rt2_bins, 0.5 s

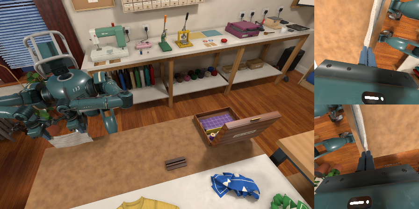R 346 -123 172, 1 0 -100, 100 -2 1, 2. L 352 67 174, 0 1 -100, -100 2 0, 2. Base. Camera 976 416 864, -71 13 -69, 24 97 -6

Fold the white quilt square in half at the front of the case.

0 103 184 128 129 127 130 252 102 183 130 128 129 130 255 128 128 128
